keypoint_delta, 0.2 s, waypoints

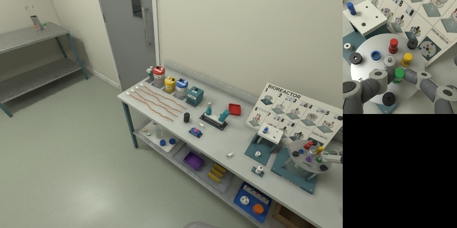R 703 662 398, 0 74 67, 99 -8 10, 10, tips 0 -19 174, 30 96 176, 0 15 176, -30 94 176. Base. Camera 879, 0 72 70, 100 0 0

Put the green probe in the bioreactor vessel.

R500520499510500501490501499t500533482i500499500m500452467r500500500
